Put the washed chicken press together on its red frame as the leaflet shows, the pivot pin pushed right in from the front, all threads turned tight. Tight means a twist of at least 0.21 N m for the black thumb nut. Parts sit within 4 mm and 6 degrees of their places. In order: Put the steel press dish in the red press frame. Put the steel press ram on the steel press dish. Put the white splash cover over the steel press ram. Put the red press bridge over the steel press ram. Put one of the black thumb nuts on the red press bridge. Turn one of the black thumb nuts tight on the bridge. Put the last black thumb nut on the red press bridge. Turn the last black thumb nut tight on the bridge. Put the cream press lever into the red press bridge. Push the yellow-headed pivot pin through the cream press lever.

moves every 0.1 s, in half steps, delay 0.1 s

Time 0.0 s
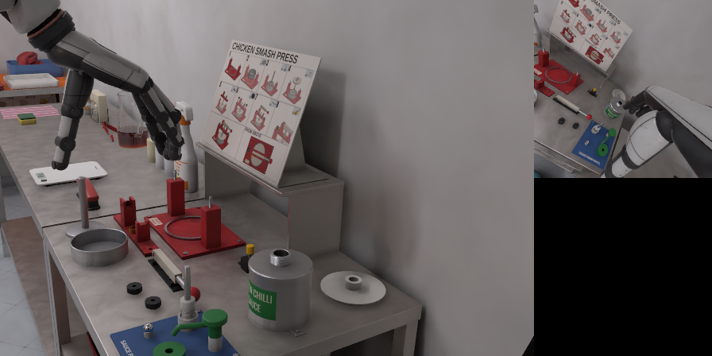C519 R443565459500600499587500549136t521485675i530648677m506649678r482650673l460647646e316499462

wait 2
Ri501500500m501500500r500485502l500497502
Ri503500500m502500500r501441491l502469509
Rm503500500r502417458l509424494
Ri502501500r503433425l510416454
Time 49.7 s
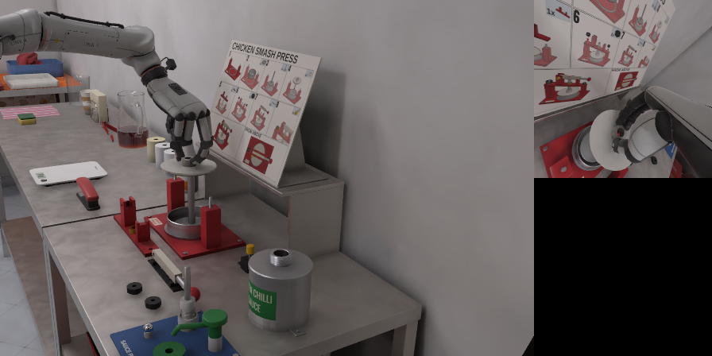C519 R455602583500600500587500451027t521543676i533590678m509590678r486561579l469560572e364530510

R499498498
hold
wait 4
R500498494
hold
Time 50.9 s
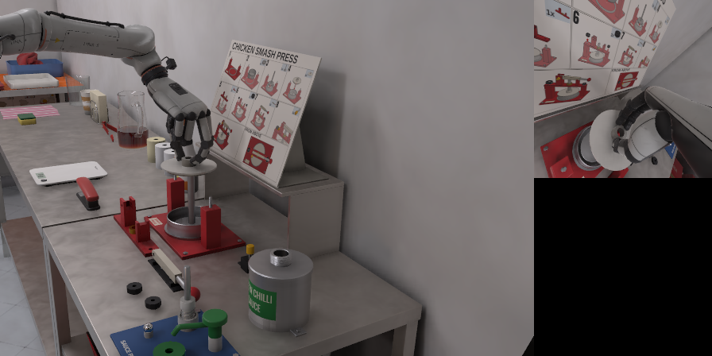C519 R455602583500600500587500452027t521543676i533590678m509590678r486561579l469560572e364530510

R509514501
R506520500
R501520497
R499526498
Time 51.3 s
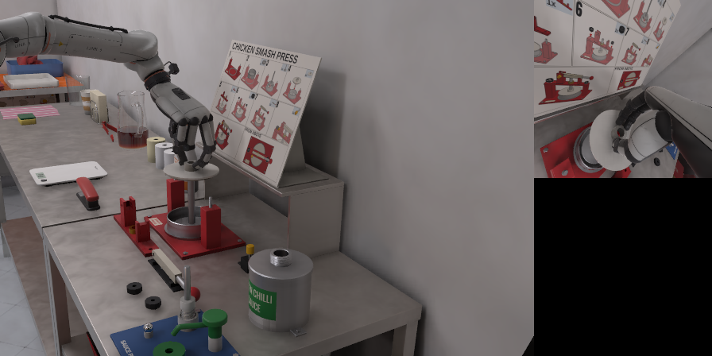C519 R456606583500600500587500452027t521543676i533590678m509590678r486561579l469560572e365531511

R499534498
R500550496
R501556497
R501562497
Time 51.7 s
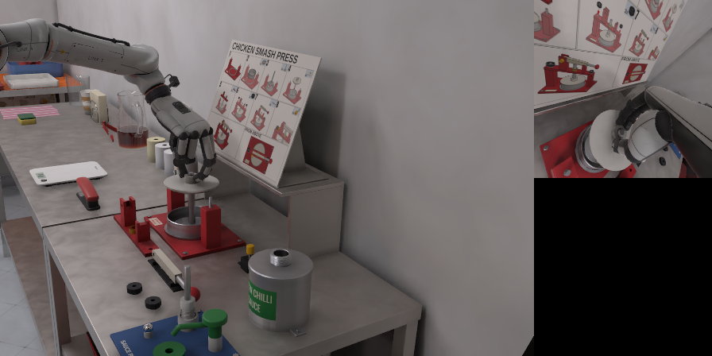C519 R457615583500600500588500452027t521542676i533590678m509590678r486561579l469560572e365532512

R501560497
R500552496
R500542496
R501530497
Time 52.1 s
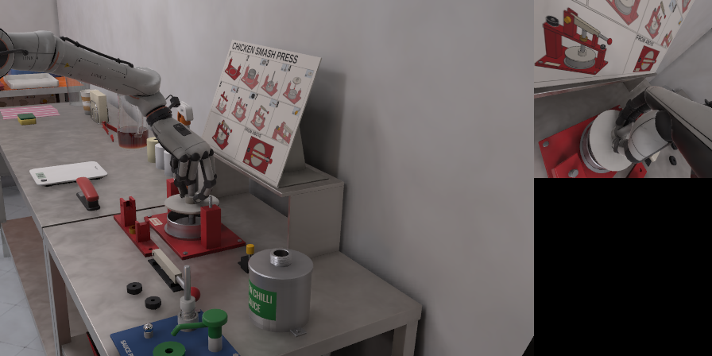C519 R457628583500600500588500452027t521542676i533590678m509590678r486561579l469560572e367534514

R500524496
R500512496
R501502497
hold
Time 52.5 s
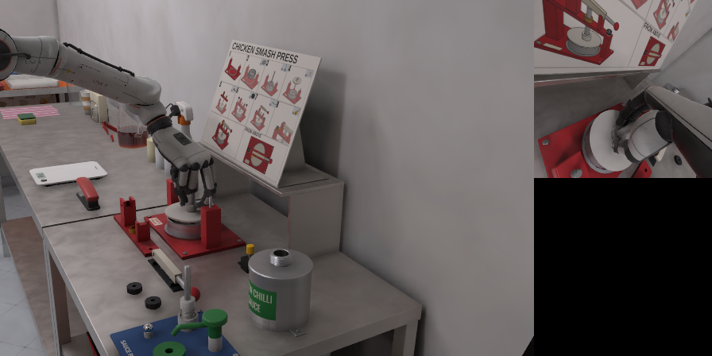C519 R457633583500600500588500452027t521542676i533590678m509590678r486561579l469560572e368535515

hold
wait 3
R499498498498500501500
R500500500496500501500t502515496i500494498m499494498
R500504500496500500500
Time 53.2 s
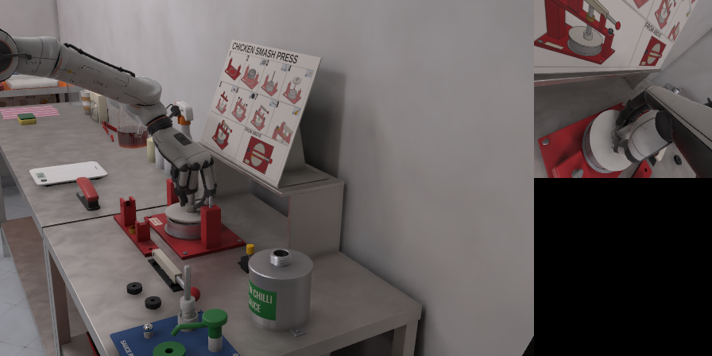C519 R457633583499600499588500452027t521542676i533590678m509590678r486561579l469560572e368535516

R499506498
R501506497498500501500
R501504497
R501502497
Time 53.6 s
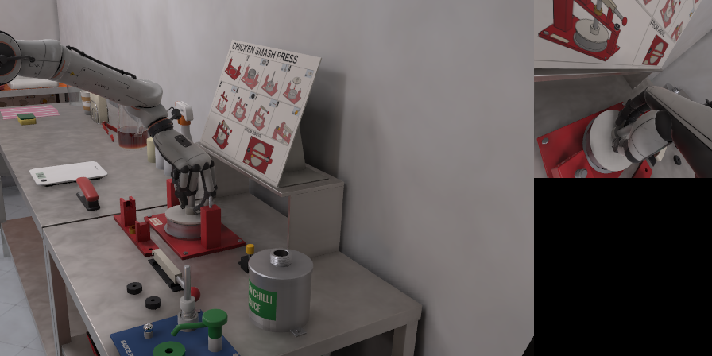C519 R457635583499600497588499452026t522542676i534589677m508590678r486561579l469560572e369537517

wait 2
R499502496t501507498i499498499m500497499
Rt499500500i500499500m500499500
Rt500499500i500501500m500501500
Rt500499500i500502500m500502500
Rt500499500i500503500m500503500
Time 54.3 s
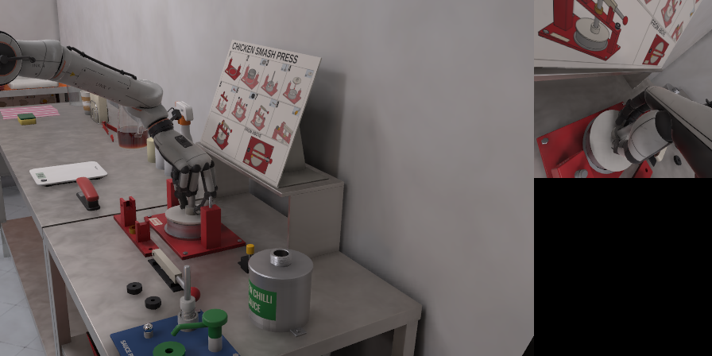C519 R457635583499600497588499452029t521540677i534590677m508591678r486561579l469560572e369537517

Rt500498500i500503500m500503500
Rt500491500i500509500m500509500r500498505l501497503
Rt500488500i500512501m501512500l500498504
Rt500491500r500498510l501497508
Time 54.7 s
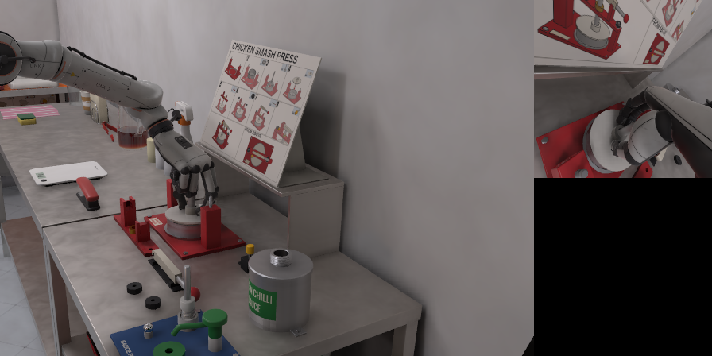C519 R457635583499600497588499452043t521534677i534598677m508598678r486559582l469558574e369537517

Rr500498507l501499505
Ri499502500r500500505
Rr500500503l501500502
Rr500500503l500500502
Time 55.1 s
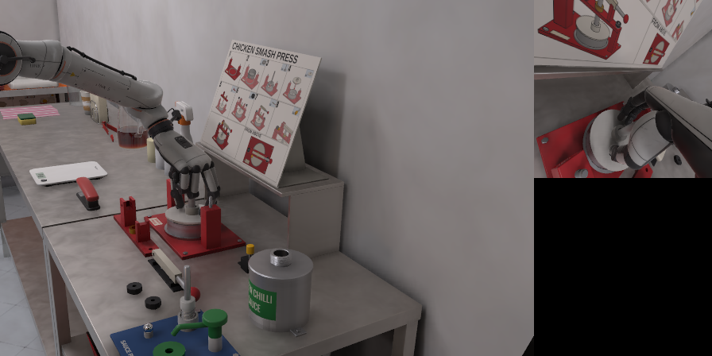C519 R457635583499600497588499452056t521528677i534605678m509605678r486558590l469556580e369537517

Rl500500502
Rr500499502l500500502
Rl501500502
hold
R499488498t500494500i500506500m500506500
R499472498t500489500i500511500m500512500l500499501
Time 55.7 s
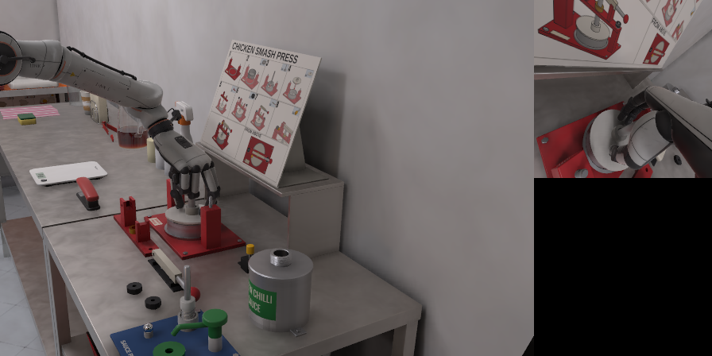C519 R457635583499600497588499452057t521527677i533606678m509605678r486557594l470556584e369537517

R499464496500502500500t500484500i500515500m500516500
R497468493500504500500t500483500i500516500m500516500
R490472487500508500500t500483500i500517500m500516500
R481470479502512499500t500483500i500515500m500516500
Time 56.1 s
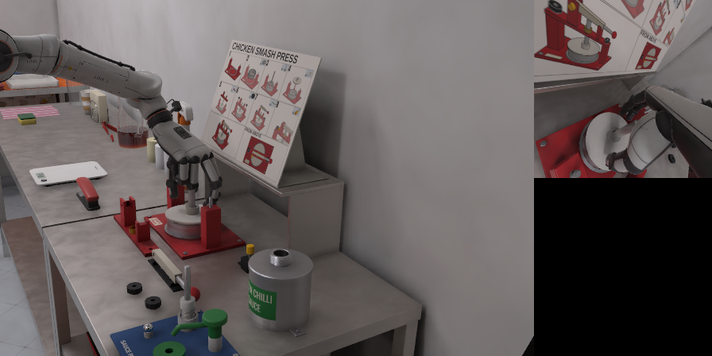C519 R456629583499600497586499450096t521508677i533625678m509625678r486557594l470555585e368536516

R471468475502516499500t501488501i500516500m500517500
R464474473500520500500t501486499i500514499m500516500
R457480478500522500500t500490498
R450488481500522500500i500504499
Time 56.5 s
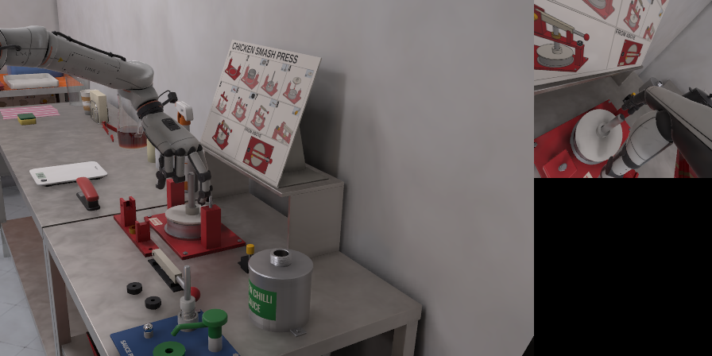C519 R450623578500600498579499439136t522488676i534646678m509647678r486557594l470555585e365532513

R447492486500520500500
R444498490501522502500
R442502495501522502500
R441506497498520501500
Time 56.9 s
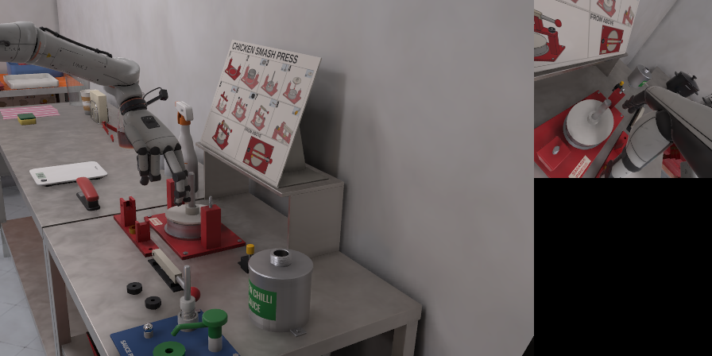C519 R438621576500600500568500426136t521485675i534649677m509649678r486557594l470555585e361530511

R440512500498520501500
R441518502501520502500
R449518503501518502500
R463514504501514502500
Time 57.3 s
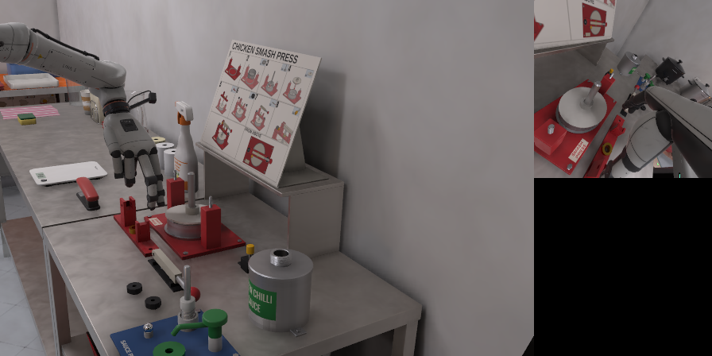C519 R425624577501600500556500417136t521485675i534649677m509649678r486557594l470555585e357530513

R474510504501510502500
R487506501
R495502498
hold
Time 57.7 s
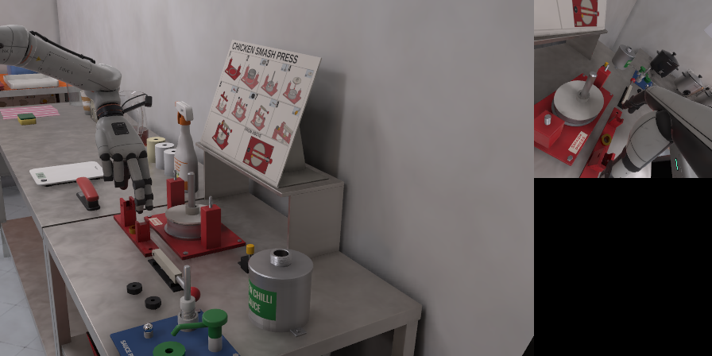C519 R421627578501600500551500414136t521485675i534649677m509649678r486557594l470555585e357531514

hold
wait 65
R502496499
R516488502
R533482506
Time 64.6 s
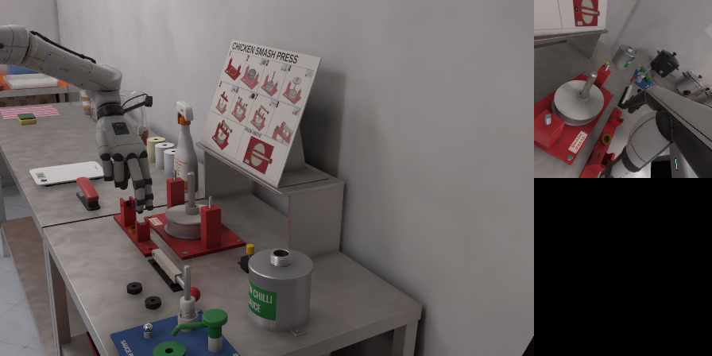C519 R421626578500600500551500414136t521485675i534649677m509649678r486557594l470555585e357531514

R547494505
R555514502
R557534497
R549544494
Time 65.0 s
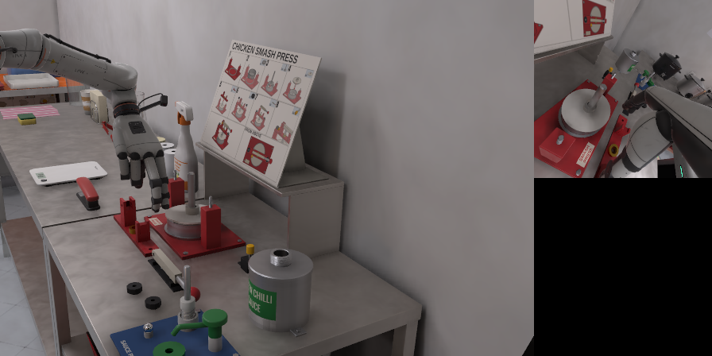C519 R432627579500600500551500414136t521485675i534649677m509649678r486557594l470555585e361534517

R538544492
R526536494
R514522499501500497500
R508510503
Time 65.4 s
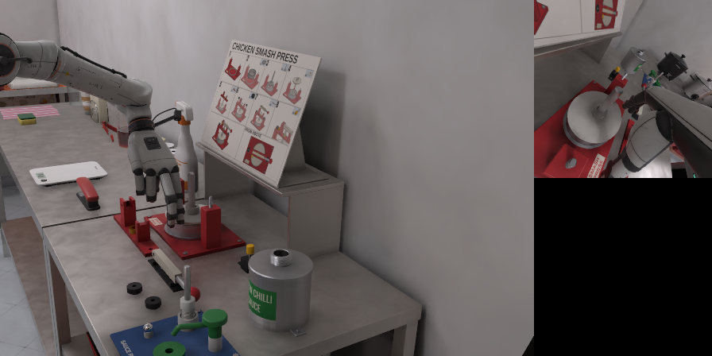C519 R440636578500600500551500414136t521485675i534649677m509649678r486557594l470555585e366538521

R503502507
R500500506
R500500504
R500498504
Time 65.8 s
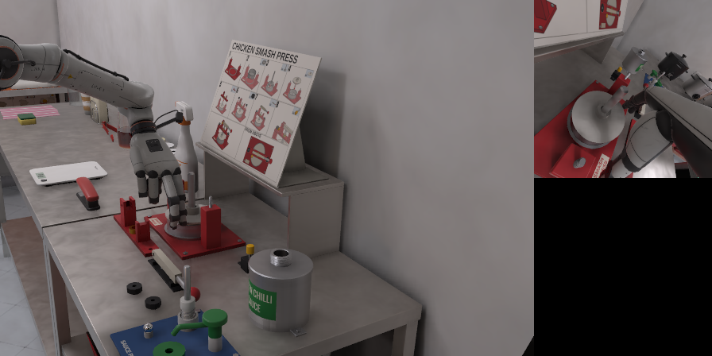C519 R440637580501600500551500414136t521485675i534649677m509649678r486557594l470555585e367539522

hold
hold
R499494492
R499490486
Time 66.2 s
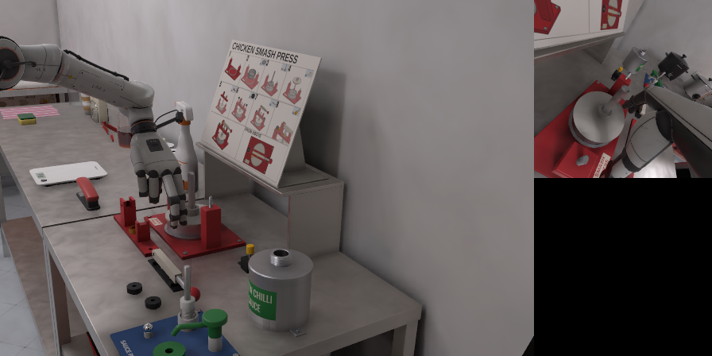C519 R440637581501600500551500414136t521485675i534649677m509649678r486557594l470555585e367540523

R498490484
R497492486
hold
R499496496
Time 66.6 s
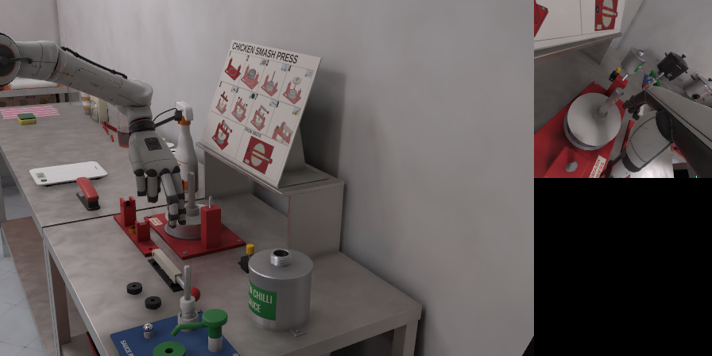C519 R440636578501600501551500414136t521485675i534649677m509649678r486557594l470555585e367538521

hold
hold
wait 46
R487482499
R471464503
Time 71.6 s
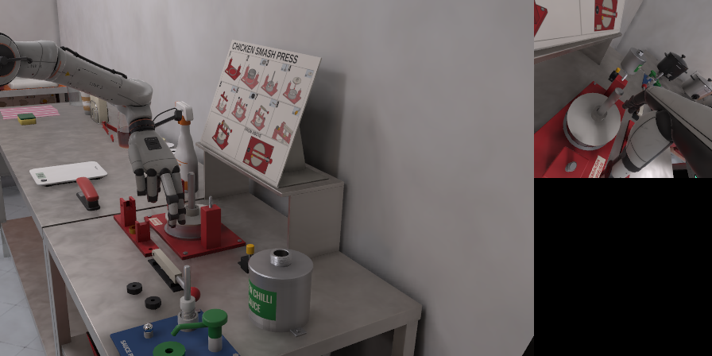C519 R440635578501600500551500414136t521485675i534649677m509649678r486557594l470555585e367538521

R455450505
R446450504
R441468497
R443488492
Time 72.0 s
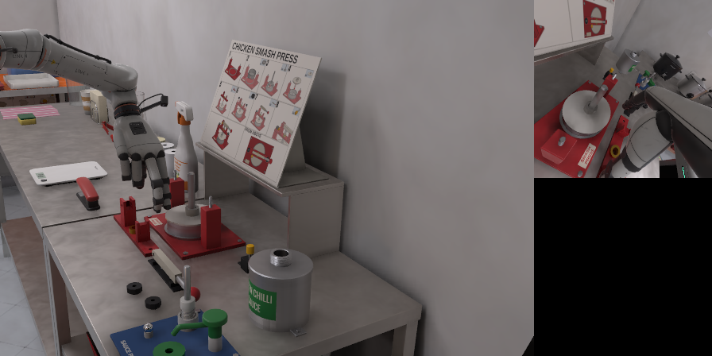C519 R429625579501600501551500414136t521485675i534649677m509649678r486557594l470555585e361534518

R459504488
R472510489
R484508493
R494502496
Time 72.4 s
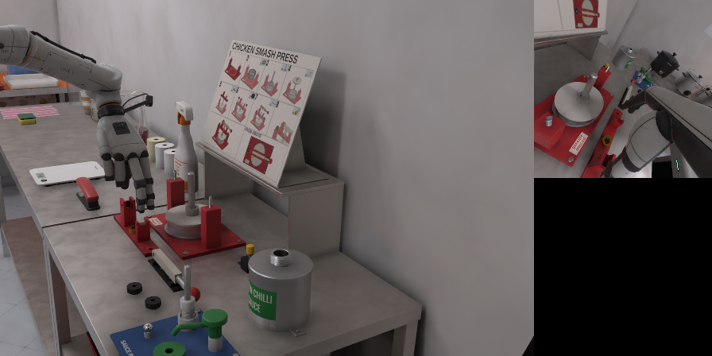C519 R421627578501600500551500414136t521485675i534649677m509649678r486557594l470555585e357531515

hold
hold
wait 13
R499502496
R497516499
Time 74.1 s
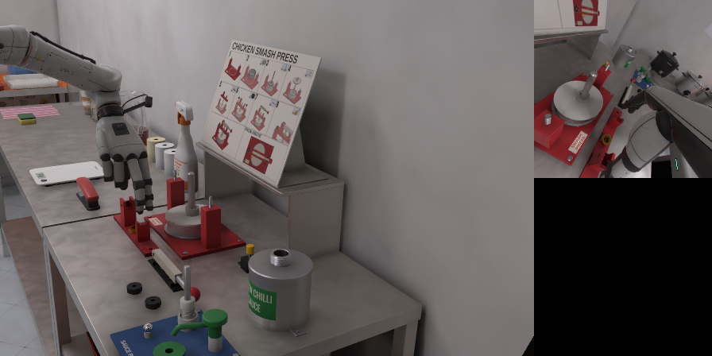C519 R421627578501600500551500414136t521485675i534649677m509649678r486557594l470555585e357531515

R497530499
R499536498
R499534498
R499528496
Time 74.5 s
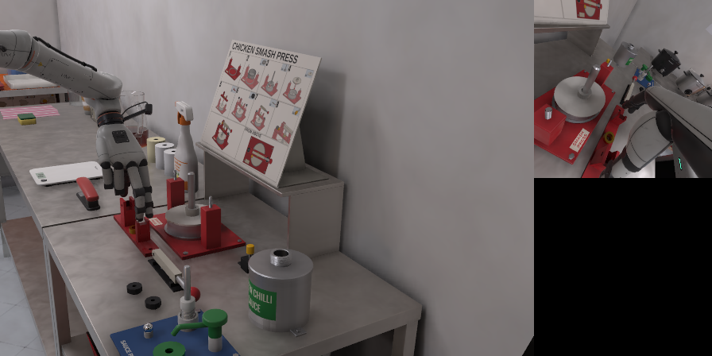C519 R421633578501600500551500414136t521485675i534649677m509649678r486557594l470555585e358532516

R499520496
R499510498
R499502498
hold
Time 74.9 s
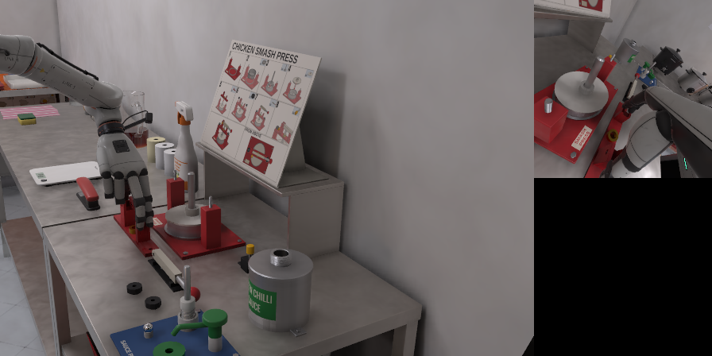C519 R421638578501600500551500414136t521485675i534649677m509649678r486557594l470555585e358533518

Rt500508501i500495501m500497500
Rt500510501i500493501m500495500
Rt500509501i500498501m500495500
Rt500508502i500495501m500498500l501500499
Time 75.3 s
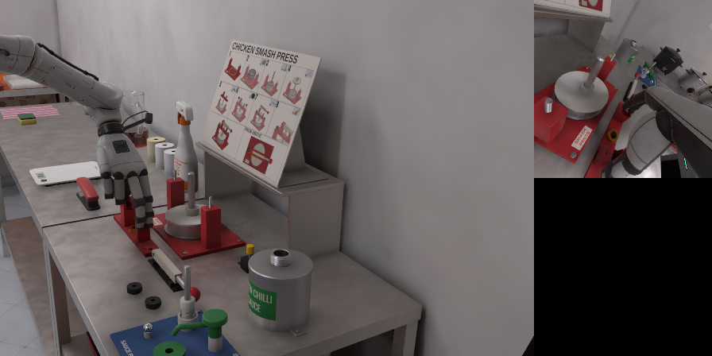C519 R421638578501600500551500414136t521490675i534646677m509647678r486557594l470555585e358533518

Rt500519504i499488503m500492501r500501497l501501497
Rt501531504i499482504m500486501r500500496l501501496
Rt501537503i499482503m500485501r500500496l501501496
Rr500500496l501501496
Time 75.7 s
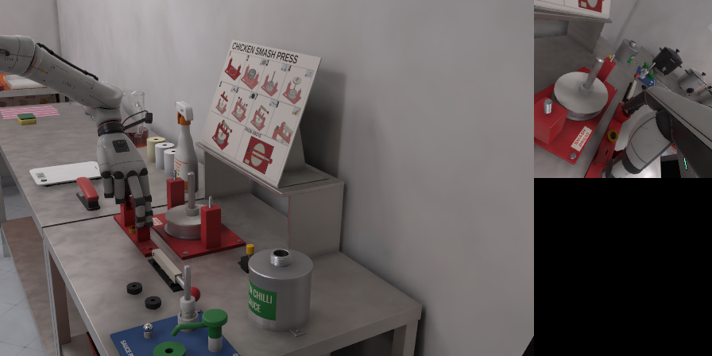C519 R421637578501600500551499414134t521490676i533645678m509644678r486557591l470556581e358533518

Rr500500496l501501497
R499500498r500501496l500501497
Rr500501496l500500497
R499496498r500501496l500501497
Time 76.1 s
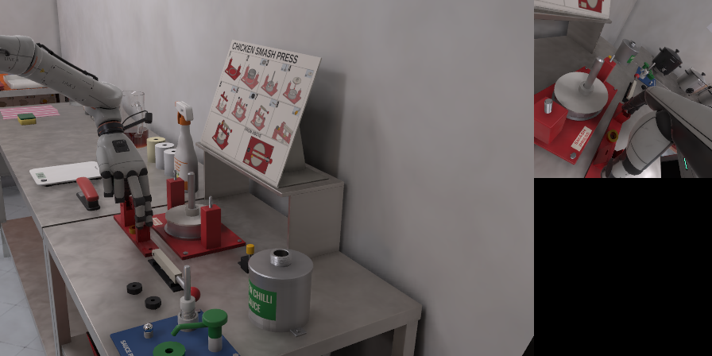C519 R421637578502600500551499414134t521490676i533645678m509645678r486557586l470557577e358533518

R499482498
R502464499r499501497l500501497
R506436500
R512422502t503534503i500488502m499485501r499502498l500501498
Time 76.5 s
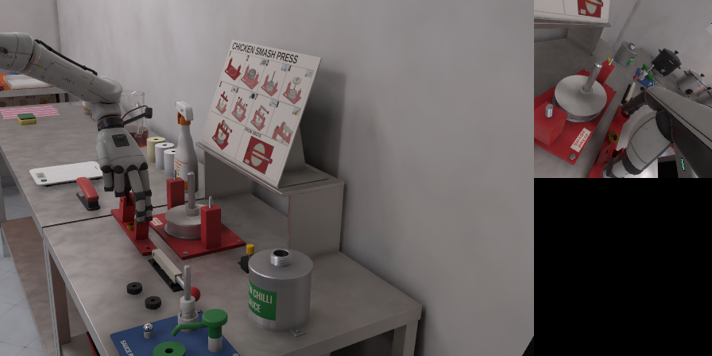C519 R421632578502600500551499414110t521504678i533632681m509639679r486558581l469559574e358532517

R523412504t501525496i500487497m500479498l500501499
R533406506t501527492i500479494m500474496r500502499
R530424505t498510498i501522495m500502499r500497514l501496512
R515464500t498495501i502529498m500508501r500497514
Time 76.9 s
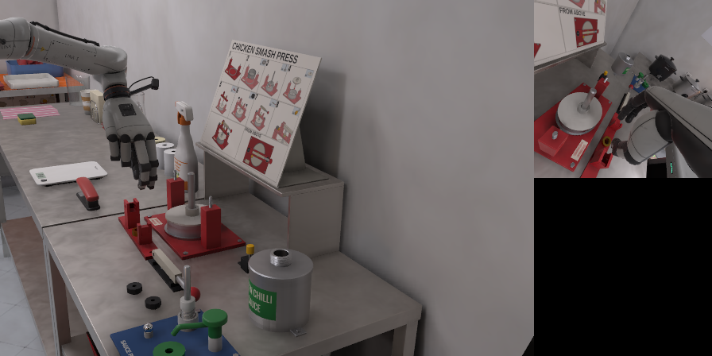C519 R426613579501600501551500414043t523544674i532608679m509610676r486560581l469559573e358531514

Rt499491503i501517498m500503501
Rt500498501i500500499m500495500
Ri500497499m500495500
Rt500502500i500496500m500495500
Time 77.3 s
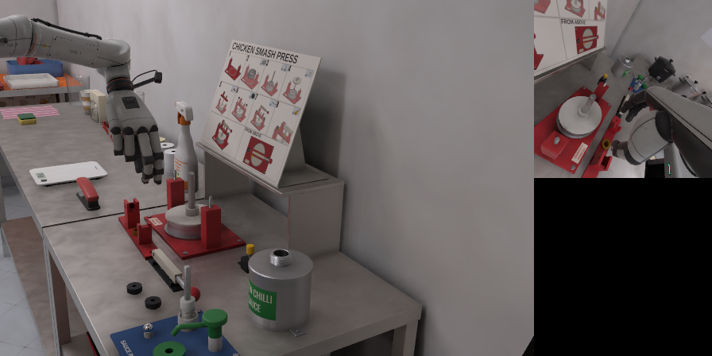C519 R427611580501600500551500414067t521537677i534634678m509617678r486557594l470555584e359531515

hold
Ri500494500m500495500
Rm500495500
Rt500501500i500495500m500495500
